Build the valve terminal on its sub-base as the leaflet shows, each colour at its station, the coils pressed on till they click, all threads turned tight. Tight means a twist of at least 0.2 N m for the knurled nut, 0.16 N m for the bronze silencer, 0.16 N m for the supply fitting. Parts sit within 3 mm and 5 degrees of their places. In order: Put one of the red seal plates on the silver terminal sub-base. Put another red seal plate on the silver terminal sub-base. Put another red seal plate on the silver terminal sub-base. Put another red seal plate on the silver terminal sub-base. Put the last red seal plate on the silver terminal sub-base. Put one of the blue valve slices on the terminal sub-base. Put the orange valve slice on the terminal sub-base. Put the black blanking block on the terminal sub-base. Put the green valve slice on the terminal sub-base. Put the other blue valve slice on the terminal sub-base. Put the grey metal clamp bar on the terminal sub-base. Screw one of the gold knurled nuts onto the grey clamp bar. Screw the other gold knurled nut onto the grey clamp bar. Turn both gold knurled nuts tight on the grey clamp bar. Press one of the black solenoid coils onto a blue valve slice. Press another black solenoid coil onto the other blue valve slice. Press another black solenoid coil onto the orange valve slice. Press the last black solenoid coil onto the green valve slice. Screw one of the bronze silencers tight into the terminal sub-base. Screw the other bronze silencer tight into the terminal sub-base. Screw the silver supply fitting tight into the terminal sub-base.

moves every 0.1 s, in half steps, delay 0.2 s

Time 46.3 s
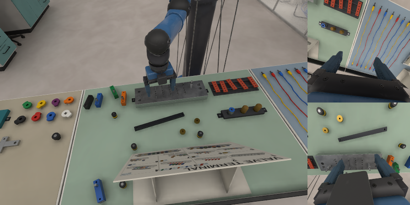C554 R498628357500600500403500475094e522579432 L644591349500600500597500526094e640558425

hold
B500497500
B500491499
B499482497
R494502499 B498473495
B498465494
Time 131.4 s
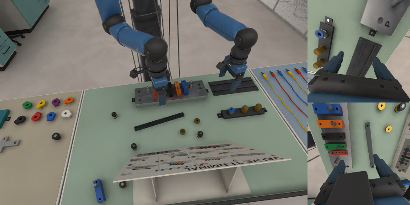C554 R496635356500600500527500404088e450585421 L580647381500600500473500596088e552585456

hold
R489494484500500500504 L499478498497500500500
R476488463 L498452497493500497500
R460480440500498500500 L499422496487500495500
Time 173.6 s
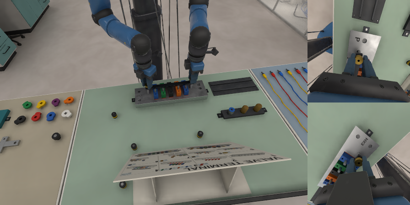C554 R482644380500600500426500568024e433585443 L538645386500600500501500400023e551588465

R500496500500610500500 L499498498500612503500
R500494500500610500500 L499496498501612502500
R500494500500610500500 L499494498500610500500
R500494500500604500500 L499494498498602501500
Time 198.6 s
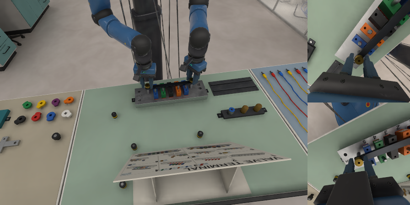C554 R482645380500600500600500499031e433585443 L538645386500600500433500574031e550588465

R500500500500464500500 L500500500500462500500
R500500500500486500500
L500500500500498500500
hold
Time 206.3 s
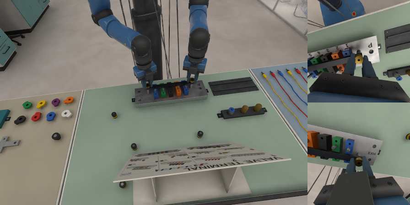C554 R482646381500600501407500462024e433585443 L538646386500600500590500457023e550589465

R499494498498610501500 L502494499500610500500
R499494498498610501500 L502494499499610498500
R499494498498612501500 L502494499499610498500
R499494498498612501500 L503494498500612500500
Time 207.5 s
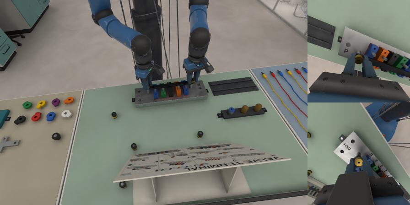C554 R482645380500600501551499586025e433585443 L538645386500600500402500480025e550588464

hold
L500498500
hold
R499498498499500498510 L500498500500500500510
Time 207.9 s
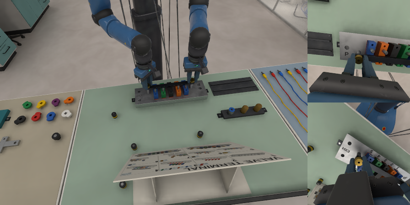C554 R482645380500600501566500575024e433585443 L538645386500600500400500497023e550588465

R499498498499500498507 L500498500500500500507
hold
hold
R498498501500500500506 L500498500
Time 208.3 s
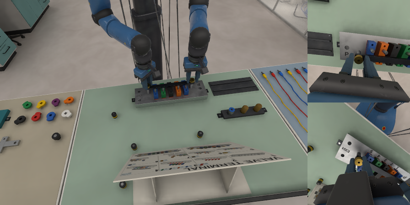C554 R482645380500600500566500575031e433585443 L538645386500600500400500497033e550588464

R498484497501498502500 L501480502
R497466485501490502500 L505458504500496500500
R489460456501466502500 L531448513496476501500
R481464428503438505500 L560444524491450501500
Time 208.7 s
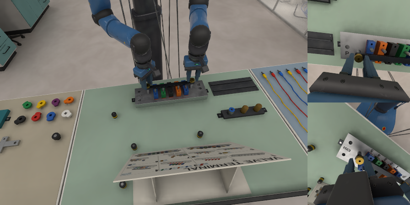C554 R482642380500600501564500577032e433585443 L538642386500600500400500497030e550588465

R477468408503420508500 L582444530490424502500
R476470402501410509500 L592448533488406504500
R474470404499402508500 L591450532485398503500
R474472404499398508500 L586452532485396503500
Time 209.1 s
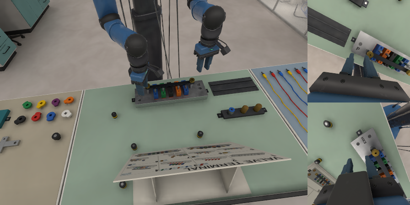C554 R477635363496600501521500598040e442587435 L552630391499600493411496455030e550588472

R475472405497396510500 L583454532483396504500
R477472408496396508500 L585454531482396505500
R478474410495396506500 L588452531482394505500
R480474409493394507500 L595450534481392504500
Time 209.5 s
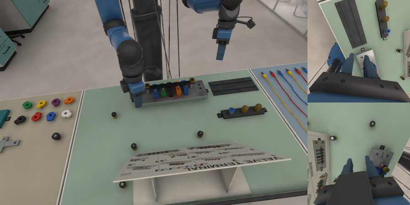C554 R472629342492600495447500585040e450589420 L571619398505598482469484406030e544586480

R482474408492392506500 L596450535481400504500
R483474409490390502500 L596450535481408504500
R483472409490392500500 L578458528484428501500
R484472411492392499500 L554470521492456499500
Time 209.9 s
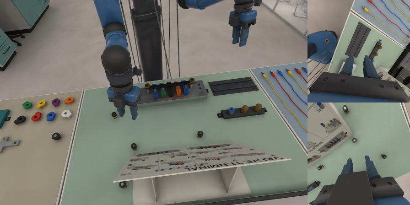C554 R467623322497599484402500519040e452587408 L591608405517596476543471415030e538586478

R483472409492392499500 L528484512497478500500
R482472408490392497500
R482470408493394493500 L503500500
R481468406495396493500
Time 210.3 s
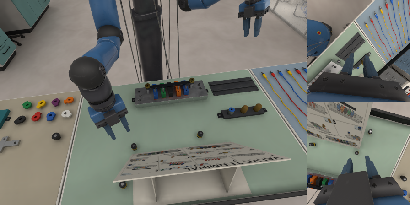C554 R464617302514597482419500441040e451583392 L601603409523594475566466433030e538587472

R481470413495408493500
R482474422497424495500
R486482434498438497500
R490494451498454497500
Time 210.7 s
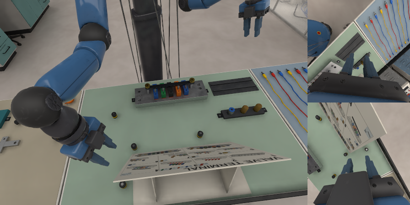C554 R459611282528596495480501402040e447570367 L601603409523594476566466433030e538587472

R492504471499470498500
R496504488
R498500497
R498500501500500500500
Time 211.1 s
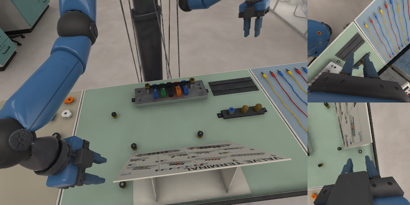C554 R457610273531595504510500401040e444554351 L601603409523594476566466433030e538587472

hold
hold
R501502502
R501508502e501510502 L500506500e500506503
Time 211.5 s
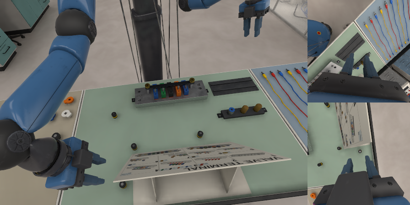C554 R457610273531595504511500401040e444553350 L601603409523594476566466433030e538587472

R500518500e501520502 L500518500e500518503
R500530500e500532500 L500530500500498500500e498532501
R500540500e500540500 L500540500e498538501
R500548500e500542500 L500550500e496540505
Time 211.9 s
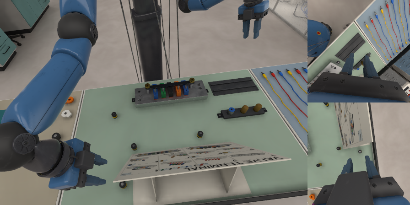C554 R457613273530595503511500401040e444555350 L601606409524594476566466433030e538589472

R500550500e500542500 L500550500e495540506
R500546500e500542500 L500544500e497540502
R500540500e500542500 L500540500e498540501
R500538500e500542500 L500540500e500540500
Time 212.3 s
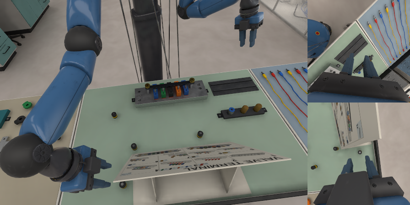C554 R457624273531595504511500401040e444563350 L601616409524594476566466433030e537597473

R500540500e500542500 L500540500e498540501
R500538500e500542500 L500538500e500540500
R500538500e500542500 L500538500e500540500
R500538500e500542500 L500538500e500540500
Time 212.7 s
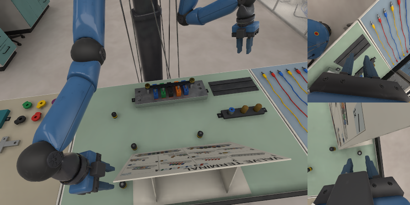C554 R457633273531595503511500401040e444572350 L601625409524594476566466433030e537606473

R500538500e500542500 L500538500e500540500
R500540500e500542500 L500540500e498540501
R500540500e500542500 L500540500e498540501
R500538500e500542500 L498538501e500540500
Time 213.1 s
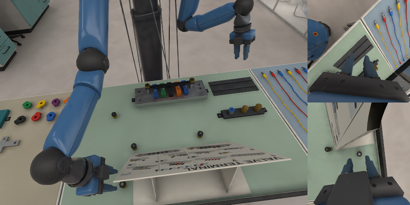C554 R457642273530595503511500401040e444581350 L601634409524594476566466433030e537615473

R500538500e500542500 L501538502e500542500
R500538500e498542501 L501538502e502542499
R500530500e498544501 L500532500e505542497
R500518500e500532503 L500518500e505532497
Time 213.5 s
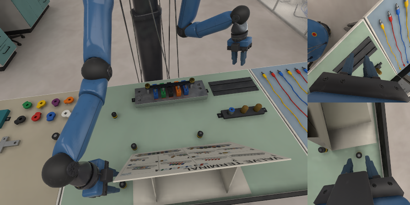C554 R457651273531595503511500401040e444590350 L601643409524594476566466433030e537624473

L500506500
hold
hold
R500502503
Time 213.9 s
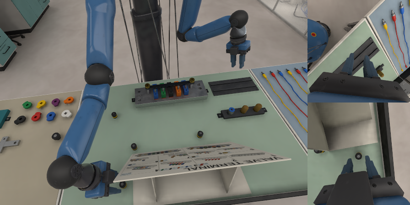C554 R457654272530595503510500401040e444597350 L601646409524594476566466433030e538631472

hold
R500502500
R503508500
R504514502
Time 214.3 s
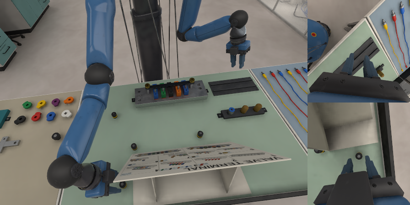C554 R457654273530595504511500401040e444597350 L601647409524594476566466433030e538631472

R507522503
R508528501
R508526501
R508522501
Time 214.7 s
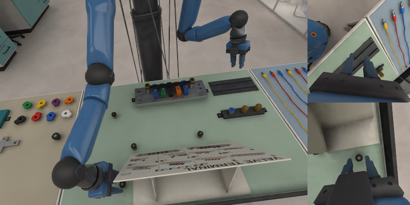C554 R458658273531595504511500401040e445597351 L601647409524594476566466433030e538631472

R506516501
R503512500
hold
hold
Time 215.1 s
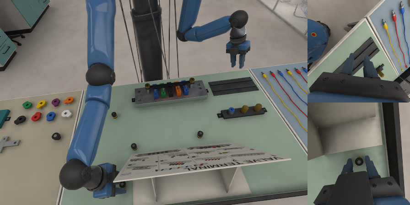C554 R459662273531595504510500401040e445597350 L601647409524594476566466433030e538631472

R500500500499500498473
hold
hold
hold
